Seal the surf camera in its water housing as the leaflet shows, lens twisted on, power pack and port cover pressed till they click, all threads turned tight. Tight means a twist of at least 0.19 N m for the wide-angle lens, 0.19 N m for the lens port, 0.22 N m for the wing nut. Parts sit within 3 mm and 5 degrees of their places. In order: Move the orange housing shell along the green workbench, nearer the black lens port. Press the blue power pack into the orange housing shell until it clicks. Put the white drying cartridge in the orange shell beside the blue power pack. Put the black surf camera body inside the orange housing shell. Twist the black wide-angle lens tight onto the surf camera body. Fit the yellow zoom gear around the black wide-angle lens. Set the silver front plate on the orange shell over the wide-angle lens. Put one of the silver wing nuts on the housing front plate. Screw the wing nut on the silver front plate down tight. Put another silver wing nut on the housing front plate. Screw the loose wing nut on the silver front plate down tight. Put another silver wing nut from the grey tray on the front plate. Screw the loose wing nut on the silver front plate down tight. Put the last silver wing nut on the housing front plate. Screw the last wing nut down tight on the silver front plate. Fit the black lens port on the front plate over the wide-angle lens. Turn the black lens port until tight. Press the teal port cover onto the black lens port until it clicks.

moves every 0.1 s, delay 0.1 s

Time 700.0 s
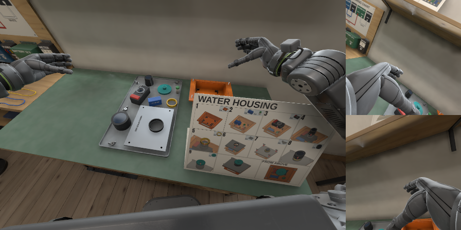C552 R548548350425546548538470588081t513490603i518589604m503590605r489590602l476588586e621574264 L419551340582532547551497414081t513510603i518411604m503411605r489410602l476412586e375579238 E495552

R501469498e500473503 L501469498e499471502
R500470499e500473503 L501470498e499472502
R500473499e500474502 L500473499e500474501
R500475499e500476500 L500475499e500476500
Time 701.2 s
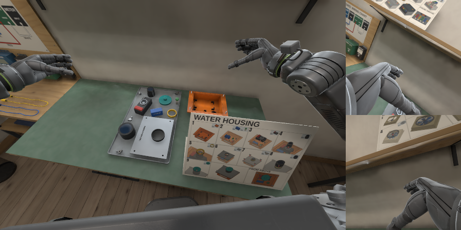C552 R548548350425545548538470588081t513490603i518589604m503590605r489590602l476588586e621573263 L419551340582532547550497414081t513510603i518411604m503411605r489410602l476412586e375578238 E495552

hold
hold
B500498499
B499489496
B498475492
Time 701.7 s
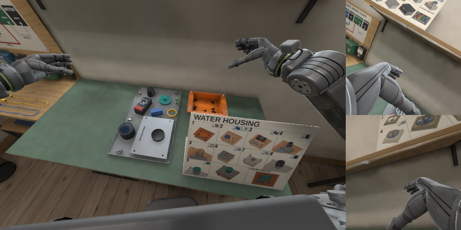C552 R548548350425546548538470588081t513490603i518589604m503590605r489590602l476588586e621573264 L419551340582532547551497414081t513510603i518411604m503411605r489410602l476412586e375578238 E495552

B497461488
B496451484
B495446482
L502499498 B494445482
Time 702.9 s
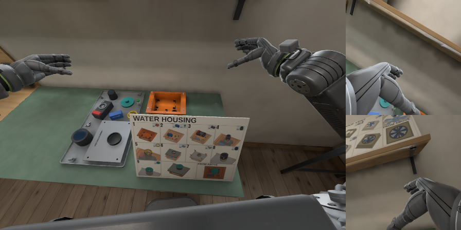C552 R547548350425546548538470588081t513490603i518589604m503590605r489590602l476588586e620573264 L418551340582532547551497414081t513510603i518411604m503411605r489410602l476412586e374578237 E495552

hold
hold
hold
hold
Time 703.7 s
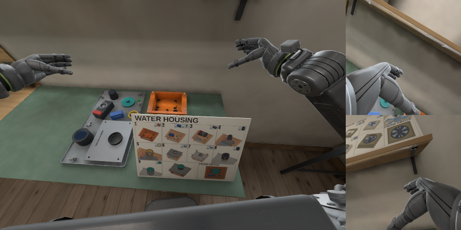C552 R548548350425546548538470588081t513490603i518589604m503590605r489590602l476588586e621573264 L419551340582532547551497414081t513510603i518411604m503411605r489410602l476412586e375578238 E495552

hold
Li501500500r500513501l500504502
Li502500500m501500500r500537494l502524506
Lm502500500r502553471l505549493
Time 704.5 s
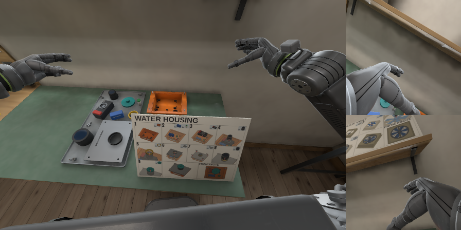C552 R548548350425546548538470588081t513490603i518589604m503590605r489590602l476588586e621573264 L419551340582532547551497414081t513510603i520411604m505411605r491466561l482469558e375578238 E495552

Lr500500498
Lr500500498l501500498
Ri501500500r500487501l500496502 Ll500499498
Ri502500500m501500500r500463494l502476506 Lr500500498
Rm502500500r502447471l505451493
Rr502458456l506449470
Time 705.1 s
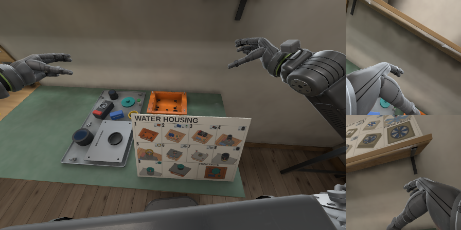C552 R548548350425546548538470588081t513490603i519589604m503590605r489575603l477581589e621573264 L419551340582532547551497414081t513511603i520411604m505411605r491467557l482467550e375578238 E495552

Rr502481462l504469460 Lr500499499
Rr501496482
Rl500500489
R500500499t500501500i500496501m500498500r500500496l500501496 L501500499t500498500i500504501m500502500
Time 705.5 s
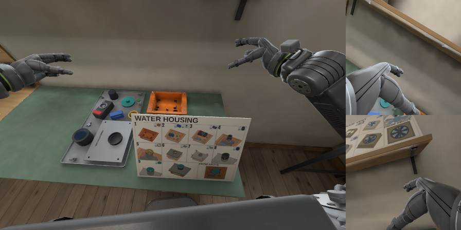C552 R548548350425546548538470588081t513489603i520589604m505590605r491534559l482532554e621573264 L419551340582532547551497414081t513511603i520411604m505411605r491466556l482467550e375578238 E495552

R496505503503497494500t500507501i500490501m500493500r500500496 L506506503505502506500t500493501i500510501m500507500
R492511507507494487500t500511501i500486501m500488500 L512515509511505514500t500488501i500514501m500512500
R489515511510491482500t500514501i500489500m500488500 L517523515515507521500t500487501i500511500m500512500
R487517512511490479500t500506500i500496500m500494500 L520527518517508524500t500494500i500504500m500505500
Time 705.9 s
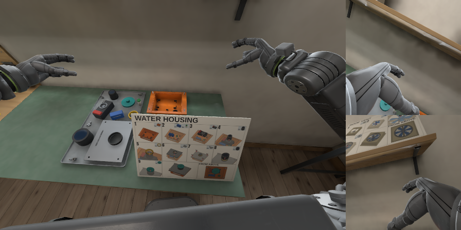C552 R547550351427549547533464588073t513495604i520579606m505583605r492534556l482533550e620573265 L421554341581535547548506413073t513504604i520421606m505417605r491466556l482467550e375579239 E495552

R486518512511489478500t500505500i500498500m500495500 L521527518518508525500t500495500i500502500m500505500
R486518512511489478500t500507500i500496500m500496500 L522528517519509525500t500493500i500504500m500504500r500500499l500500499
R486518512510488479500t500502500i501500500m500499500 L522528517518510526500t500498500i501500500m500501500r500500499l501500500
R485519513510488479500i501500500m500499500 L521528517517511526500i501500500m500501500r500501500
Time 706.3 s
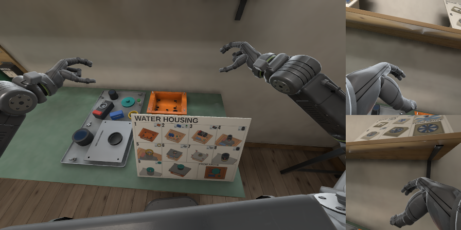C552 R542557356436561546509447584057t513504604i520574605m505575605r492534556l482533550e619573269 L428564348573548548532538413057t513495604i520426605m505425605r491466556l482467550e378584243 E495552

R484520513509487479500i500501500 L521528518516512526500i500499500r500500501
R484521514508486479500 L521528518516513526500
R484521514508485479500 L523530519515513526500
R483521515508485479500 L524532520515514526500
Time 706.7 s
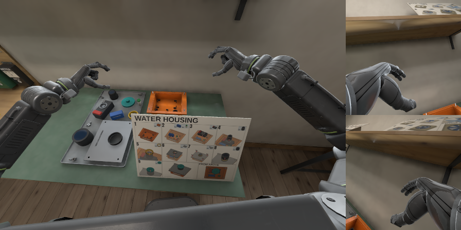C552 R537565361446572544480439577056t513505604i520573605m505574605r492534556l482533550e616573275 L435575355562561549502561421056t513495604i520427605m505426605r492466556l483467550e380584249 E495552

R484521514507484479500 L525532521513515526500r500500499
R484520514505484479500 L524531520511516526500
R486518513503483480500 L522528518509517526500
R486517512502482481500 L520525516508519525500
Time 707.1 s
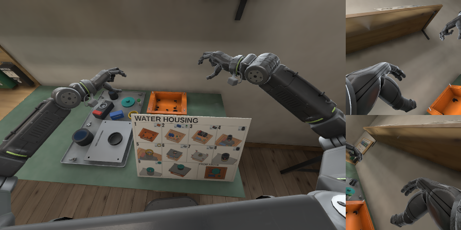C552 R531573367459581540450442565056t513505604i520573605m505574605r492534556l482533550e611572283 L444587363550571550467569435056t513495604i520427605m505426605r492466556l483467550e385587259 E495552

R487516511502481481500 L520524516507520525500
R486517511502481480500 L520524516507520526500
R486517512502481480500 L521525516506519526500
R485518512502482480500 L521526517506519526500
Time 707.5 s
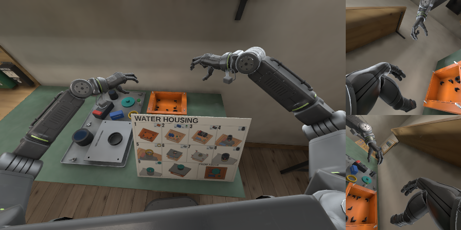C552 R526580371471589534424457549056t513505604i520573605m505574605r492534556l482533550e604571292 L451597369537580546433558454056t513495604i520427605m505426605r492466555l483467550e393589271 E495552

R486518512502482481500 L522527517506519526500
R486517511501482481500 L522527517506520526500
R487516510501482481500 L521527516506520526500
R488516509502483482500 L519525515507519525500
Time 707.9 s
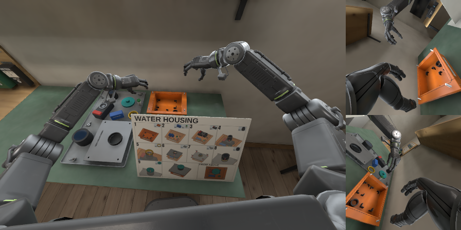C552 R521588376486594531407477528056t513505604i520573605m505574605r492534556l482533550e594570301 L458608376521587545409534477056t513495604i520427605m505426605r492466555l483467550e403586283 E495552

R489517508502485484500 L517525513506517524500
R489518508501488487500 L516524511505515521500
R491520506501493491500 L513524508504510514500
R494519504 L509524505502505507500
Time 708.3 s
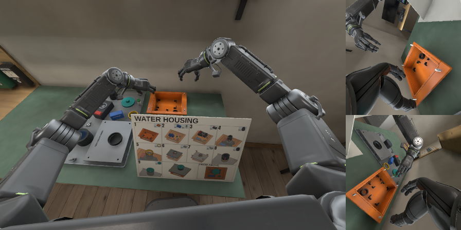C552 R518594379499595530400496508056t513505604i520573605m505574605r492534556l482533550e583568307 L464618381506587549400506501056t513495604i520427605m505426605r492466555l483467550e415583293 E495552

R497514501 L504518502
L502509500
hold
hold
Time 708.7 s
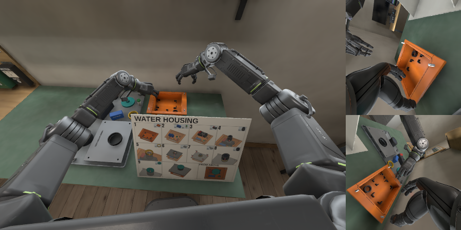C552 R516600381502595531400500506056t513505604i520573605m505574605r492534556l482533550e580569308 L466625383503587550400500506056t513495604i520427605m505426605r492466555l483467550e420583294 E495552

hold
hold
hold
R500499498 L500498497
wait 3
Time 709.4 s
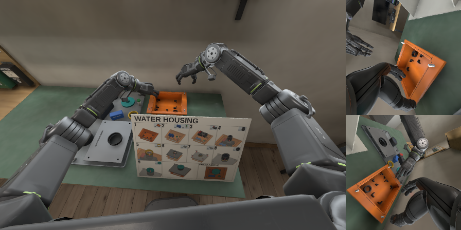C552 R516600381502595531400500506056t513505604i520573605m505574605r492534556l482533550e581569308 L466625383503587550400500506056t513495604i520427605m505426605r492466555l483467550e419584294 E495552

hold
Re502489502
R499498498e506476503
R500498498e507467504
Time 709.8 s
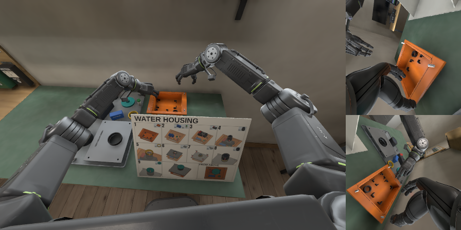C552 R516600381502595531400500506056t513505604i520573605m505574605r492534556l482533550e581568308 L466625383503587550400500506056t513495604i520427605m505426605r492466555l483467550e419584294 E495552

Re505464504
Re502462504
Re499463504
Re495465503 Le503499502
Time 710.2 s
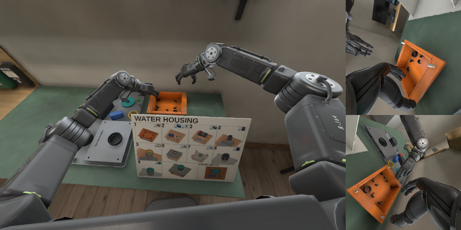C552 R516599381502595531400500506056t513505604i520573605m505574605r492534556l482533550e584555309 L466625383503587550400500506056t513495604i520427605m505426605r492466555l483467550e419583294 E495552

Re492466503
Re490468502 L500499498
Re488471502
Re486473502
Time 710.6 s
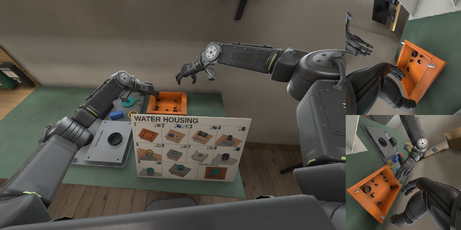C552 R516600381502595531400500506056t513505604i520573605m505574605r492534556l482533550e582542310 L466625383503587550400500505056t513495604i520427605m505426605r492466555l483467550e419583294 E495552

Re488481502
hold
hold
hold
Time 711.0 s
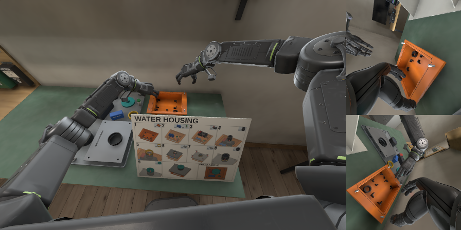C552 R516600381502595531400500506056t513505604i520573605m505574605r492534556l482533550e579534310 L466625383503587550400500505056t513495604i520427605m505426605r492466555l483467550e419584294 E495552

R500502498
R500511498 L500502499
R500522498 L500505499
R501531498e500529505 L500507498
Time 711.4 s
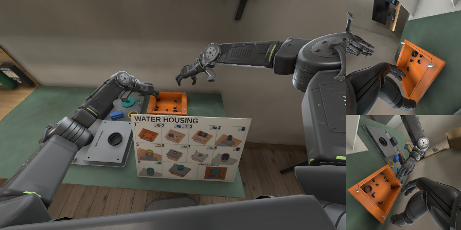C552 R516601380502595531400500506056t513505604i520573605m505574605r492534556l482533550e579535310 L466625383503587550400500505056t513495604i520427605m505426605r492466555l483467550e419584294 E495552

R501537498e500535505 L500507498
R501540498500500500500e498534504 L500507498
R501540498e494530505 L500506498
R500539498e492529504 L499505498
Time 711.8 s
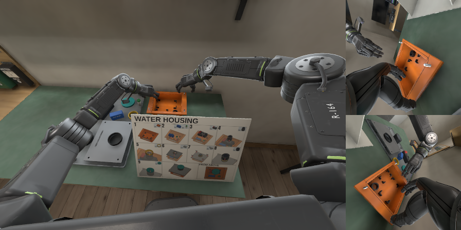C552 R516616380502595531400500505056t513505604i520573605m505574605r492534556l482533550e579545311 L466629383503587550400500506056t513495604i520427605m505426605r492466555l483467550e420585294 E495552

R500537498e492527503 L499505498e502500501
R500530498500500500500e492523502 L499505499
R500522498e493517501 L499504499
R500512498
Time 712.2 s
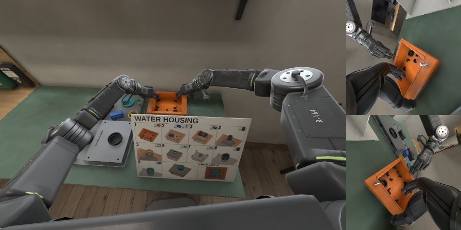C552 R516629380502595530400500505056t513505604i520573605m505574605r492534556l482533550e577554312 L466631383503587550400500505056t513495604i520427605m505426605r492466555l483467550e420585294 E495552

R500505498
hold
hold
hold
R500504499 L500505498
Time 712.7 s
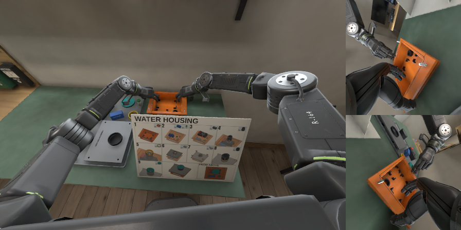C552 R516631380502595531400500505056t513505604i520573605m505574605r492534556l482533550e577557312 L466631383503587550400500506056t513495604i520427605m505426605r492466555l483467550e421585294 E495552

R500509499 L500510498
R500513498 L500514498
R500513498t500503500i500498500m500497500 L500514498501500500500t500497500i500502500m500503500
R500512498t500505500m500498500 L500513498t500495500m500502500
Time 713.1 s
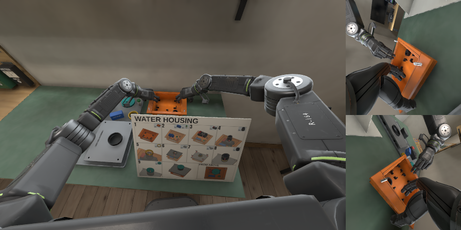C552 R516635380502595530400500505056t513505604i520573605m505574605r492534556l482533550e576559312 L466635383503587550400500506056t513495604i520427605m505426605r492466555l483467550e422586294 E495552

R499511499t500516499i500493500m500493499r500500498l501500498 L500511498t501484499i500507500m500507499r500500498l500500498
Rt500504500i500499500m500498500r500501500l501500500 L500507498t500497500i500501500m500502500r501500500l499500500
R500503498t500498500r500500501 Lt500503500r500500501
Ri500502500r500500501l500500501 Li500498500r500500501l500500501
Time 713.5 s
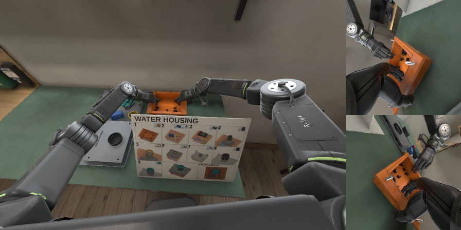C552 R516639380502595530400500505041t513515604i520569606m505569605r492534555l482533549e575562312 L466639383503586550400500506041t513485604i520431606m505431605r492466554l482467549e423588293 E495552

Rt500502500i500497500m500497500 Lt500498500i500503500m500503500
Ri500495500m500495500 Li500505500m500505500
Rm500495500 Lm500505500
Rt500504500i500495500m500495500 Lt499496500i500505500m500505500
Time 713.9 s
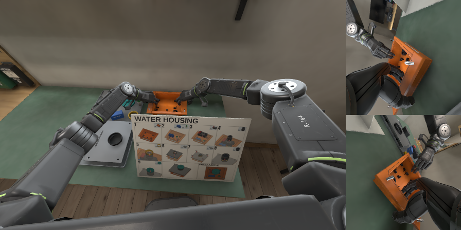C552 R516639380502595531400500505043t513513604i520568606m505567605r492534556l482533550e575562312 L466639383503586550400500506043t513488604i520432606m505433605r492466556l482467550e424588293 E495552

Rt500504500i500495500m500495500 Lt499496500i500505500m500505500
Ri500495500m500495500 Li500505500m500505500
Rt500504500i500494500m500495500 Lt500496500i500506500m500505500
R500499499t500504500i500494500m500499500 Lt500496500i500506500m500505500
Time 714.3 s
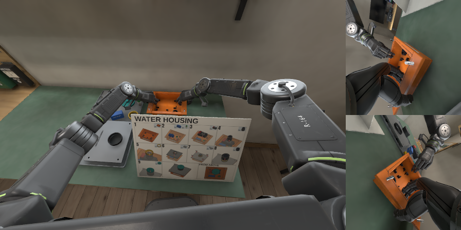C552 R516639380502595531400500505032t513517604i520562606m505561605r492534556l482533550e575562312 L466639383503586550400500505032t512483604i520439606m505439605r492466556l482467550e424588293 E495552

Ri500499500m500501500 Lt500496500i500506500m500503500
Rt500504500 Lt500496500i500501500m500500499
Rt499504500 Lt500496500m500499500
Rt499504500 Lt501494499i499506499m500505499
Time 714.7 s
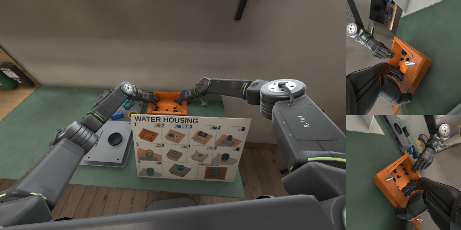C552 R516639380502595531400500505028t513521605i520561606m505562606r492534556l482533550e575563312 L466639383503586550400500506026t513480605i520441606m505441605r492466556l482467550e424588293 E495552

Rt499500500i500497500m500499500 Lt502482495i499513497m500511497r500500498l500500498
Rt501511497i499491498m500493498r500500499l500500499 Lt503472489i498519494m499517494l501500498
Rt503523491i498485496m500487495r500500497l500500498 Lt503470487i498519493m499516493r500500497
Rt504531486i498481494m499484494l501500498 Lt503469487i497519493m499517493l501500498
Rl501500498 Lr500500498
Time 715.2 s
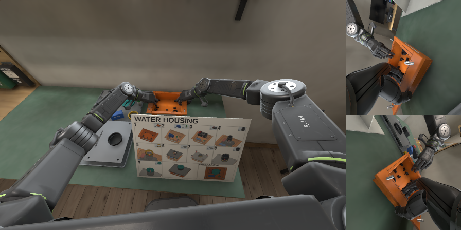C552 R516639380502595530400500505023t513524604i520560605m505560605r492534554l482533549e575563312 L466639383503586550400500506021t513477604i520443605m505443605r492466553l483467548e424588293 E495552

Rt503529487r500500498l501500498 Lt502470487r500500498l500500498
Rr500500498 Lr500500498l500500498
Rr500500498l500500498
Lr500500498l500500498
Rr500500498l500500498
hold
R500493498e497495501 L499494498t502470487r500499498l500499499e502495502
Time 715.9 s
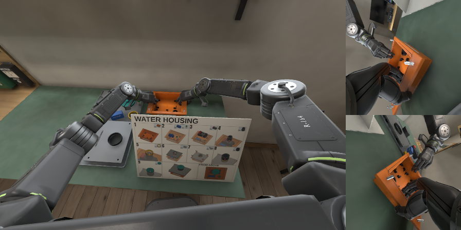C552 R516639380501595530400500505022t513525604i520560605m504560605r492533550l482533545e575563312 L466639382503586550400501506021t513477604i519443605m504443605r492467549l482467544e424588293 E495552

R500486498r500501498l500501499e497488501 L499486498e502487502
R500477498e497479501 L499476498e502478502
R500469498e498474501 L499468498e502472502
R500462497e499469501 L500464497e501470502
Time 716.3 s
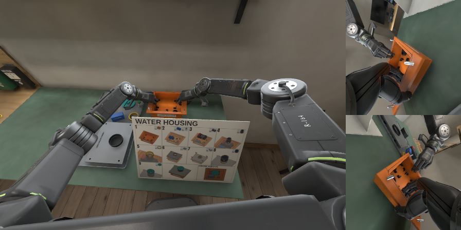C552 R516639379501595530400500505023t513525604i520560605m504560605r492534548l482534544e575563311 L466639382503586550400500506021t513477604i519443605m504443605r492466548l482466544e423589292 E495552

R500464497e499470501 L500465497t501470487r499499499l500499499e500470502
R500468498t502529487r499501499l500501499e498473501 L500468498e502472502
R500473498e497476501 L499472498e503473502
R500472498e497476501 L500472498e503473502
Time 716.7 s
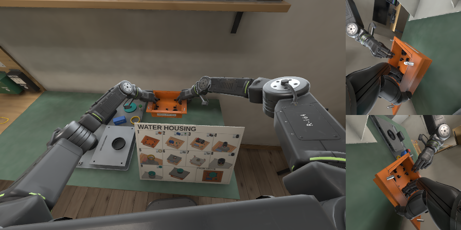C552 R516637380501595531400500505023t513525604i520560605m504560605r492535548l482534543e576562312 L466637382503586550400500506021t513477604i519443605m504443605r491465547l482465543e422589293 E495552

R500473498e497477501 L500473498e503473502
R500477497e496480501 L500477497e505475502
R500485497e495487501 L500485497e507481502
Re495496501 Le506490503
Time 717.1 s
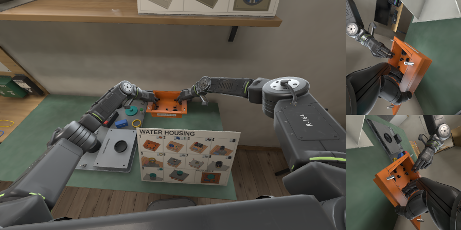C552 R516637380501595531400500505022t513525604i520560605m504560605r491535547l482535543e576562311 L466638382503586550400501506021t513477604i519443605m504443605r491465547l482465543e422589293 E495552

hold
hold
L499497498
hold
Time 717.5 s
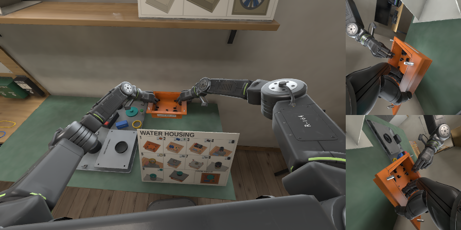C552 R516639380501595530400500505022t513525604i520559605m504560605r491535547l482535543e575562311 L466639382503586550400501506021t513477604i519443605m504443605r491465547l482465543e423588292 E495552

hold
Lt500470487r500499500 B501503501
B502509504
B503518508
